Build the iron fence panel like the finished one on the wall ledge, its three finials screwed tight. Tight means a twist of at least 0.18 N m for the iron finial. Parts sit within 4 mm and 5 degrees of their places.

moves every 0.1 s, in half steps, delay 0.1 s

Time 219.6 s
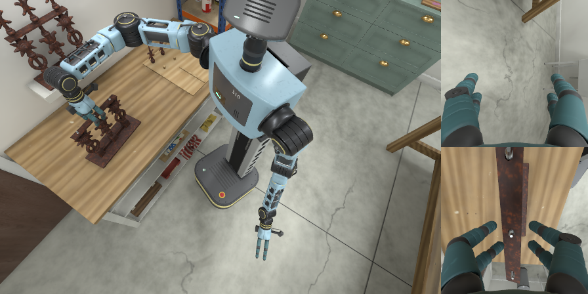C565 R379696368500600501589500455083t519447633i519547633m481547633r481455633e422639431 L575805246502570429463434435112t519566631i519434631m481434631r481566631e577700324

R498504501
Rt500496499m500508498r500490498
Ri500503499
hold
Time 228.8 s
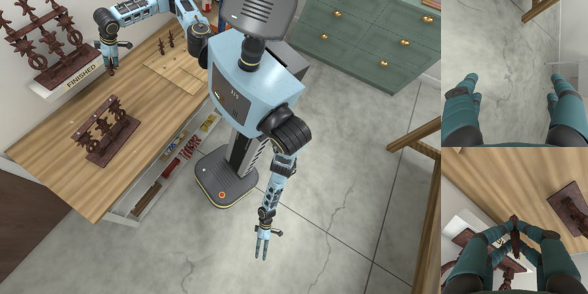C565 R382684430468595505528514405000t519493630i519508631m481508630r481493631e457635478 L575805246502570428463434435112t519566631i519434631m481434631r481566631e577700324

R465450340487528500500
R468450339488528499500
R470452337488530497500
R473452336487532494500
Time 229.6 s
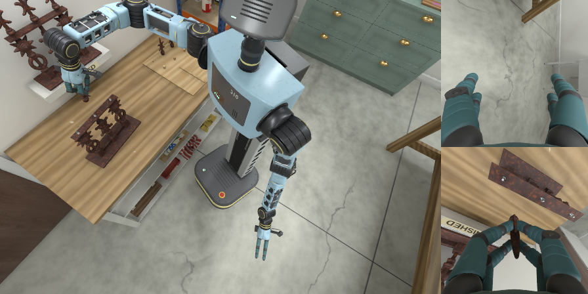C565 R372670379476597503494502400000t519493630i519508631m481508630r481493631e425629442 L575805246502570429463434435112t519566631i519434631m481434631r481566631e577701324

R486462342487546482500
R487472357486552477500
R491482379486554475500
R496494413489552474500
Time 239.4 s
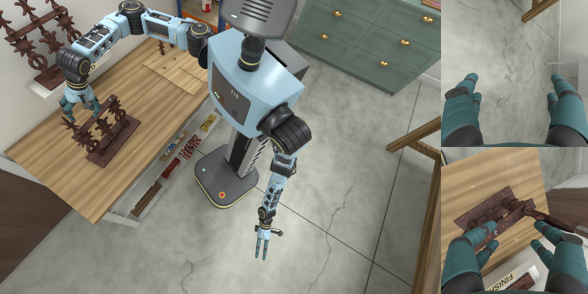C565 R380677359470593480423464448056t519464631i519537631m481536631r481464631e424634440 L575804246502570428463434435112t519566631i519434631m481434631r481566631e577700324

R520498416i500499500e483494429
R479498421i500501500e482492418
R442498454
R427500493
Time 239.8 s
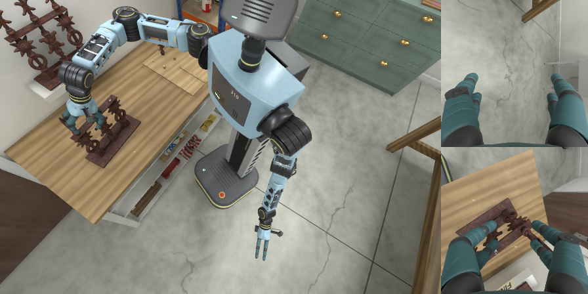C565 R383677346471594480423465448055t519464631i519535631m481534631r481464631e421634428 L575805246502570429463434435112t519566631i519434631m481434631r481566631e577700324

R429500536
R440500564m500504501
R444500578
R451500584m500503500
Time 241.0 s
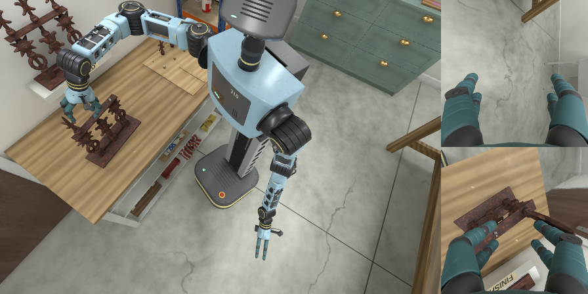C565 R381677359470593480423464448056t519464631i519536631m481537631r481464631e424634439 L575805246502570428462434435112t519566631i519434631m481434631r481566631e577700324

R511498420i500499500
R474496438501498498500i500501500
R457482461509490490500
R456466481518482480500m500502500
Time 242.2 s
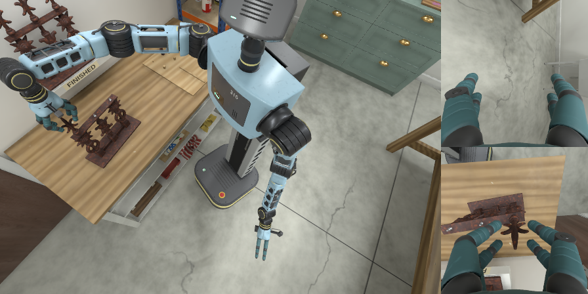C565 R369670349500600500454500411034t519476631i519525631m481526631r481474631e421628404 L575805246502570429463434435112t519566631i519434631m481434631r481566631e577700324

R501498504500360500500t500503500i500496500m500496500r500504500e503494497
R501500502500358500500t500507499i500488497m500489497r500511497
R502498501500358500500t500514495i500478491m500478491r500522491
R502500501500358500500t500502500i500496499m500496499r500504499
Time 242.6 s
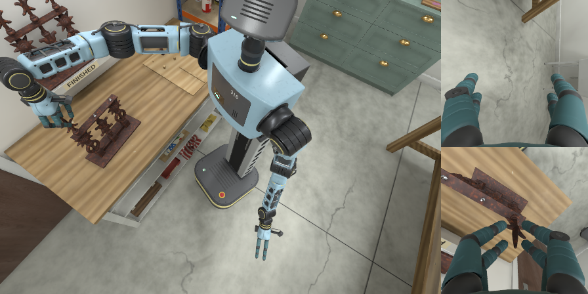C565 R369670349500600500528500404015t519483630i519514629m481515629r481485629e421627404 L575805246502570429463434435112t519566631i519434631m481434631r481566631e577700324

R502498501500358500500t500493502i500510503m500509503r500491503
R501500502500364500500
R503500503499400502500t500495502
hold
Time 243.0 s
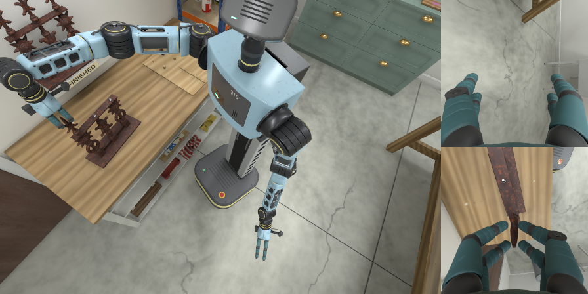C565 R369670349501600500586500449021t519481631i519518630m481518630r481482630e421628403 L575805246502570429463434435112t519566631i519434631m481434631r481566631e577700324

hold
R502498501500492500500
hold
R502498501
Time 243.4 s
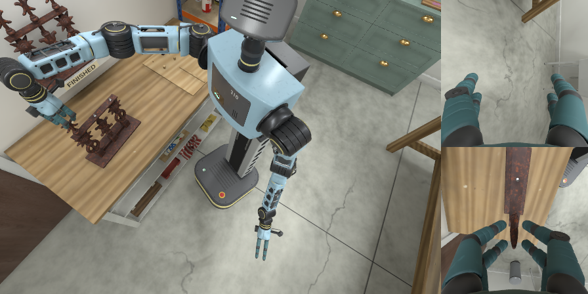C565 R369671349500600500593500464024t519480631i519520631m481520631r481480631e421628404 L575805246502570429463434435112t519566631i519434631m481434631r481566631e577700324

hold
hold
R501506502
R501514502
R502522501
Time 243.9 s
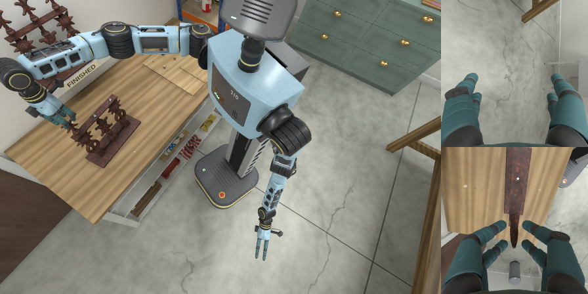C565 R369671349500600500593500464024t519480631i519520631m481520631r481480631e421628404 L575805246502570429463434435112t519566631i519434631m481434631r481566631e577700324

R502524501t500506499i500496500m500496500r500504500
R502518501
Rt500505500i500495500m500496500r500504500
Rt500504500i500495500m500496500r500504500
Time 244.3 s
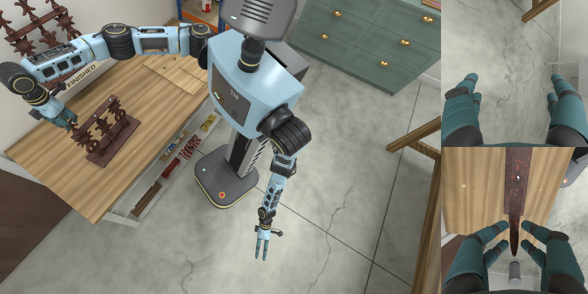C565 R369674349500600500593500464016t519485631i519517631m481517631r481483631e421630404 L575805246502570429463434435112t519566631i519434631m481434631r481566631e577700324

Rt500504500i500496500m500496500r500504500
Rt500505500i500496500m500496500r500504500
Rt500504500i500495500m500496500r500504500
Rt500504500i500501500m500496500r500499500
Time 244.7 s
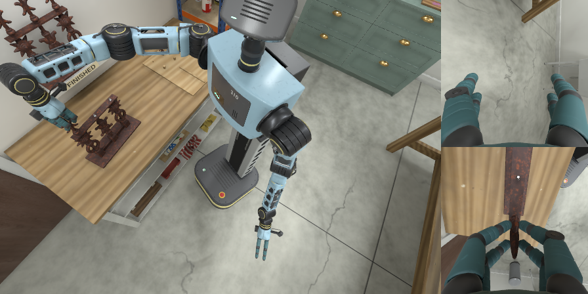C565 R369675349500600500593500464007t519490631i519513631m481513631r481486631e421630404 L575805246502570429463434435112t519566631i519434631m481434631r481566631e577700324

Rt500505500i500501500m500496500
Rm500496500
Rt500499500m500496500
Rm500496500
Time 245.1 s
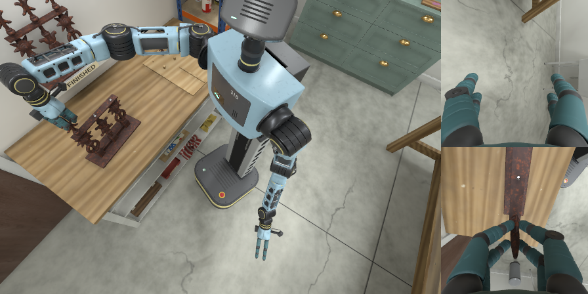C565 R369675349500600500593500464004t519493631i519514631m481508631r481485631e421630404 L575805246502570429463434435112t519566631i519434631m481434631r481566631e577700324

Rt500511495i500484493m500487493r500515494
Rt500522488i500470483m500474483r500529484
R501498502500506500500t500522487i500470482m500473482r500530483e501492498
R501498502500542500500t500519489i500473484m500476484r500525485e501492496
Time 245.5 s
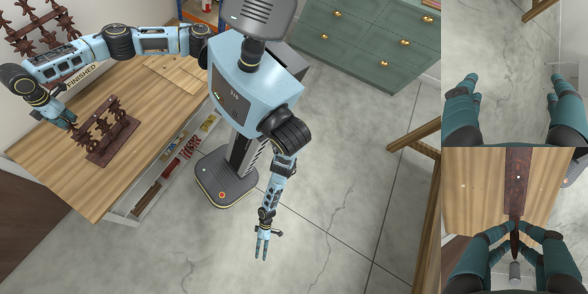C565 R369675349500600500593500463000t519495630i519511630m481505630r481489630e421630404 L575805246502570429463434435112t519566631i519434631m481434631r481566631e577700324

R504498501500584500500r500525486
R504498501500618500500
R504498501500634500500t499520489i500471483m500474483r500526485
R501498502500638500500t499522486i500468479m500471479r500530481
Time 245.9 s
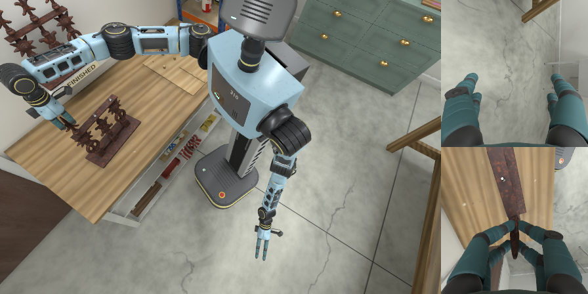C565 R369675349500600500562500422000t519495630i519511630m481505630r481489630e421629404 L575805246502570429463434435112t519566631i519434631m481434631r481566631e577700325

R502496501500640500500t499524485i500465476m500468476r500533478e502498499
R504496501500642500500t499525483i500464474m500467474r500534476
R504496501500642500500
R503496503500642500500
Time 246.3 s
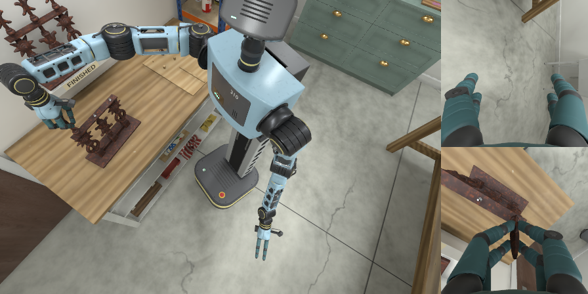C565 R369675349500600500491500400000t519495630i519510630m481505630r481490630e421630404 L575805246502570429463434435112t519566631i519434631m481434631r481566631e577700324

R503496503500642500500
R503496503500644500500e499496496
R504496501500644500500
R504496501500644500500
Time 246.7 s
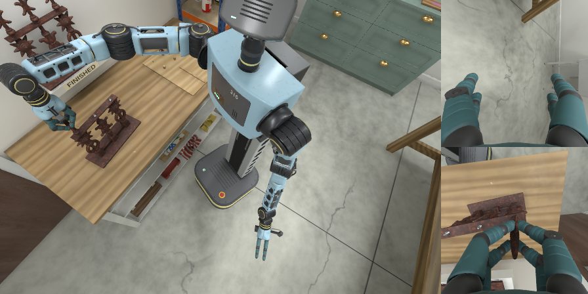C565 R369675349500600500424500435000t519495630i519510630m481506630r481490630e421630404 L575805246502570429463434435112t519566631i519434631m481434631r481566631e577700324

R504496501500642500500t499523486i500468478m500469477r500530480
R501496502500642500500t499525484i500465475m500466474r500533477
R503496503500642500500t499523485i500467478m500469477r500530480e499496496
R503496503500644500500t499519489i500472483m500474482r500525485
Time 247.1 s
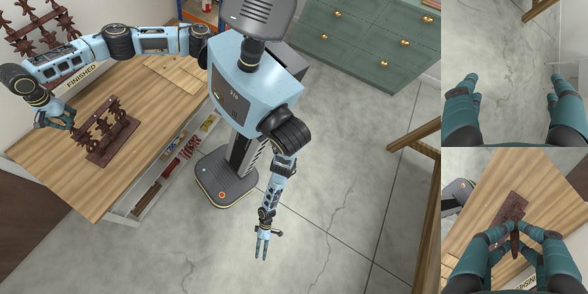C565 R369675349500600500400500506000t519495630i519510630m481506630r481491630e421630404 L575805246502570429463434435112t519566631i519434631m481434631r481566631e577700324

R503496503500638500500t499522486i500470480m500470478r500528482
R503496503500602500500t500526484i500468478m500465474r500529480
Rt500528482i500469477m500462470r500528480
R503496503500528500500i500470478m500461470r500527481
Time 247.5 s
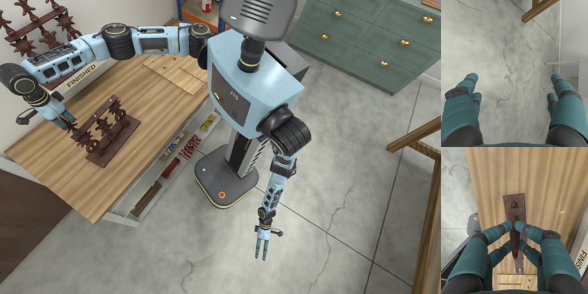C565 R369675349500600500420500560000t518491631i519506629m481510631r481494629e421630404 L575805246502570429463434435112t519566631i519434631m481434631r481566631e577700324

Ri500471479r500526482
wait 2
Rt500523488i500478486m500468480r500520488
Rt500508497i500492496m500488495r500507497
R503498503t500499500i500501500m500501500r500499500
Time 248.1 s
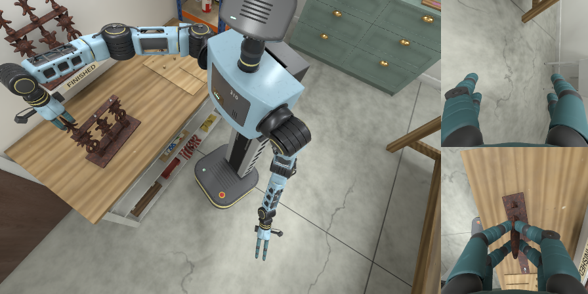C565 R369675349500600500422500562000t518491631i519506629m481510631r481494629e421630404 L575805246502570429463434435112t519566631i519434631m481434631r481566631e577700324

Rt500497500i500503500m500503500r500497500
Rt500496500i500505500m500504500r500495500
Rt500488499i500515501m500511499r500486501
Rt500488498i500512501
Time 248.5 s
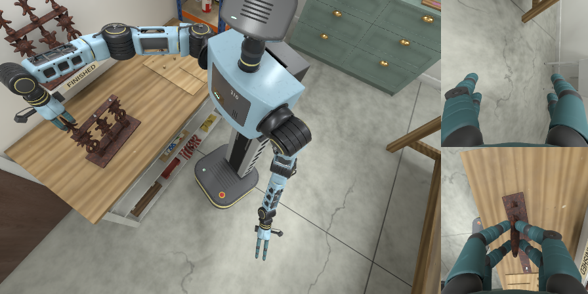C565 R369675349500600500423500564008t518486632i519510629m481515632r481490629e421630404 L575805246502570429463434435112t519566631i519434631m481434631r481566631e577700324

Rt500493499i500509501m500506499r500491501
Rt500499500m500501500r500496501
Rr500498501
R502494501
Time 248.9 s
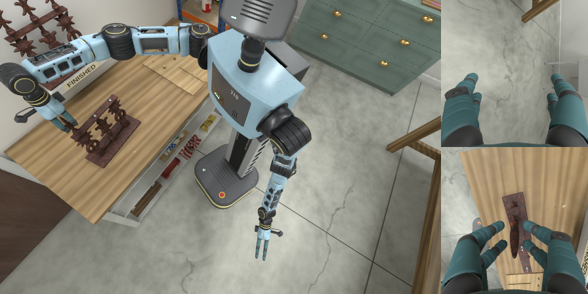C565 R369675349500600500423500564028t518477631i519521631m481522631r481479631e421630404 L575805246502570429463434435112t519566631i519434631m481434631r481566631e577700324

R501476502
R502454501
R504432501
R503420503501500502500m500499500r500501500
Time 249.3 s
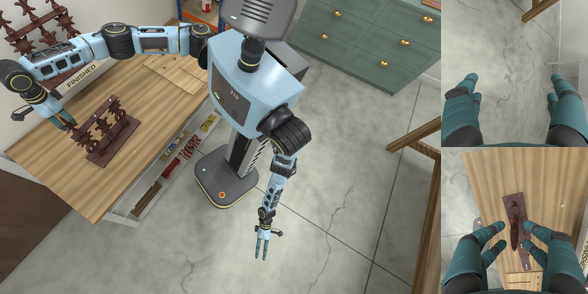C565 R369669349500600500423500564027t518478631i519521631m481522631r481478631e421628403 L575805246502570429463434435112t519566631i519434631m481434631r481566631e577700324

R502416515503496511500t500504499i500495499m500494498r500507498
R501420534504492522500t500503500i500498500m500497500r500502500
R497442568506490531500t500506499i500492498m500492498r500509498e492476593
R493468602507488533500t500499501i500501501m500501501r500499501
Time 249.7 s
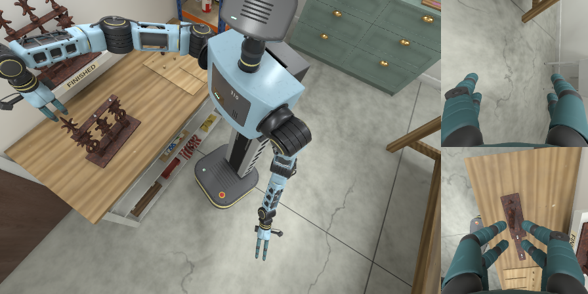C565 R368657353491600501422492562020t518481631i519518630m481517630r481483630e421623409 L575805246502570429463434435112t519566631i519434631m481434631r481566631e577700324

R495498632506488529500t500505499i500492498m500493498r500508498
R498520649505490524500t500499501i500503501m500503501r500496501
R504536659505490518500
R509544661505492512500r500495501
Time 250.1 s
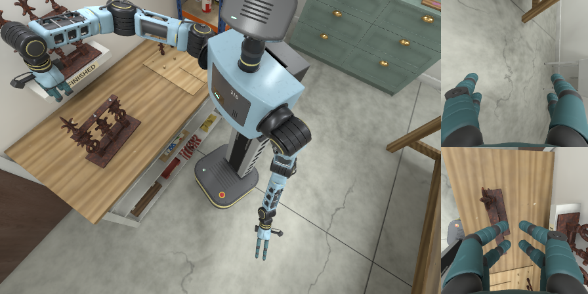C565 R367658374475597503420478556019t518482631i519517630m481517630r481483631e423625433 L575805246502570428463434435112t519566631i519434631m481434631r481566631e577700325

R514550660505492506500
R518552659503494503500
R521554658502494501500
R525554657502496499500
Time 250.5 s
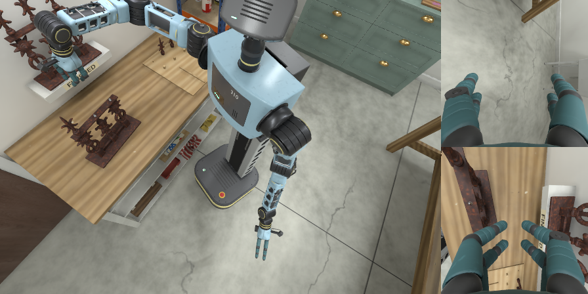C565 R369666399472596504419474553022t518481631i519519631m481519631r481481631e432631455 L575805246502570428463434435112t519566631i519434631m481434631r481566631e577701325

R528556656502496494500
R532556655502496492500
R535556654501496490500
R536556654501496490500
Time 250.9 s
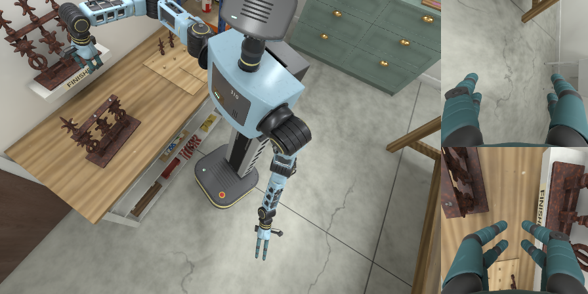C565 R373676424475597504417476551022t518481631i519519631m481519631r481481631e445633470 L575805246502570428463434435112t519566631i519434631m481434631r481566631e577701325

R539556653501496490500e587510559
R541556652500496487500e584514549 Le498500499
R544556650500496487500
R546556651500498485500
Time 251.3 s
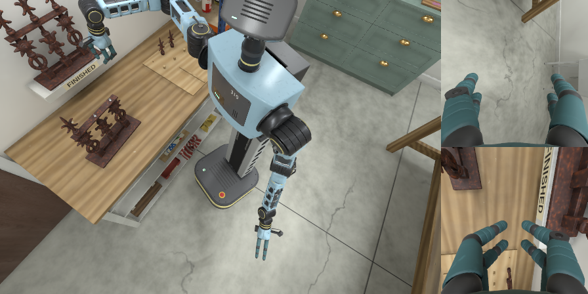C565 R379685448481598503415482549022t518481631i519519631m481519631r481481631e459635478 L575805246502570428462434435112t519566631i519434631m481434631r481566631e577701325

R548556649500498485500
R550556650501498484500
R550554650499498483500
R551554648499496483500e531506509
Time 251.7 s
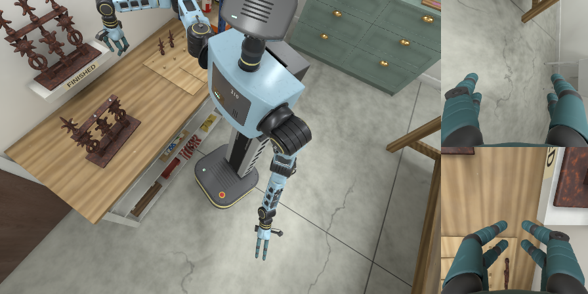C565 R386694472489599502413490548022t518481631i519519631m481519631r481481631e468635482 L575805246502570428463434435112t519566631i519434631m481434631r481566631e577700324

R551552642499498483500e519508506
R547548632498498485500e508510502
R541540610500498487500
R532530584501498490500
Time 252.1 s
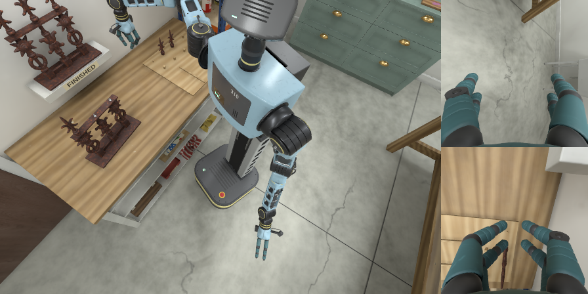C565 R394702493498600499411498546022t518481631i519519631m481519631r481481631e470637483 L575804246502570428463434435112t519566631i519434631m481434631r481566631e577701325

R520518552
hold
hold
hold
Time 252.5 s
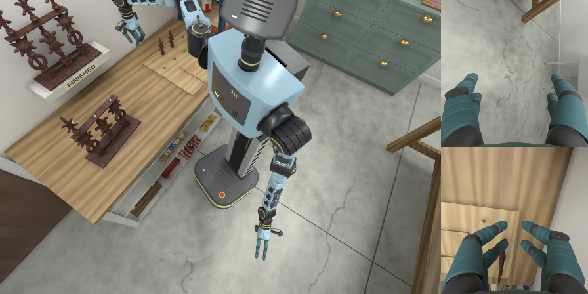C565 R396704500500600500411500546022t518481631i519519631m481519631r481481631e470637483 L575805246502570428463434435112t519566631i519434631m481434631r481566631e577701325

hold
hold
R501498498
R499498496
R497498495
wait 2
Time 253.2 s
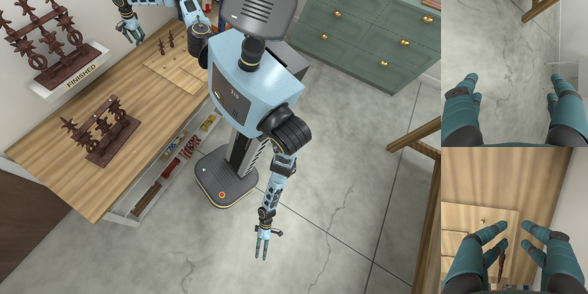C565 R396704500501600500411500546022t518481631i519519631m481519631r481481631e469637482 L575804246502570428463434435112t519566631i519434631m481434631r481566631e577701325

hold
hold
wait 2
B497499495
B490498481
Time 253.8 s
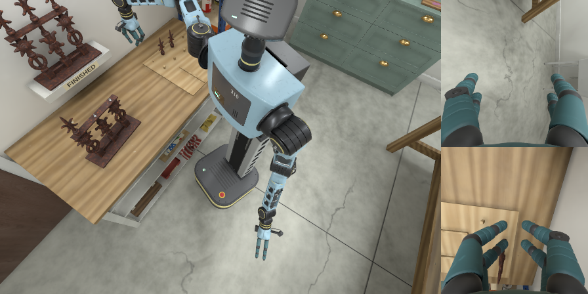C565 R396704500501600500411500546022t518481631i519519631m481519631r481481631e470637483 L574805246502570429462434435112t519566631i519434631m481434631r481566631e577701325

B481497465
R509498505 B476497456
B477497460
B486498475
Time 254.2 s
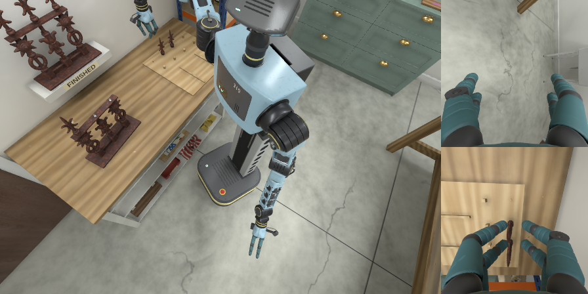C565 R418704523500600500417500556022t518481631i519519631m481519631r481481631e489637496 L566804250493570429455434440112t519566631i519434631m481434631r481566631e577701327

hold
hold
hold
hold
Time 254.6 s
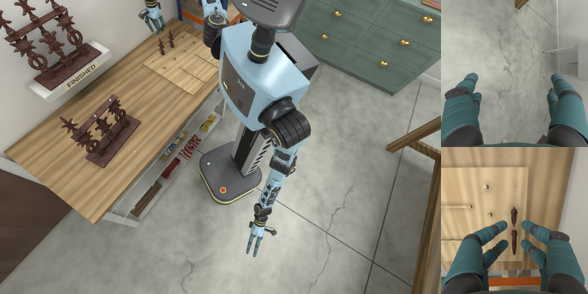C565 R420704523501600500418500557022t518481631i519519631m481519631r481481631e491637498 L564805249493570429454434440112t519566631i519434631m481434631r481566631e577701327

hold
hold
hold
hold
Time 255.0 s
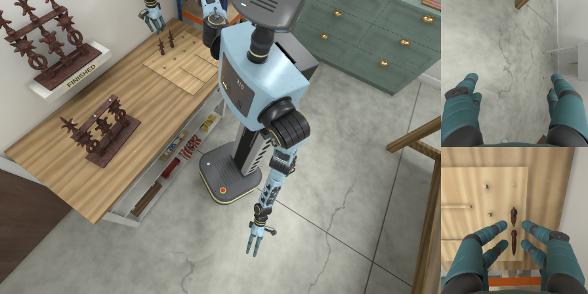C565 R421704524500600500418500557022t518481631i519519631m481519631r481481631e491637498 L565804250492570429454434440112t519566631i519434631m481434631r481566631e577701327

hold
hold
hold
R504514501
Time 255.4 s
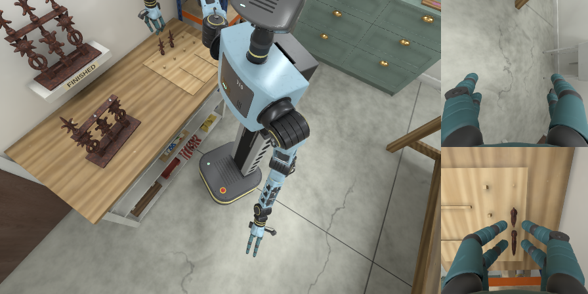C565 R421704524501600500418500557022t518481631i519519631m481519631r481481631e491637498 L565804250492570429454434440112t519566631i519434631m481434631r481566631e577701327

R506530500
R508540500
R508546502499500502500
R508550502
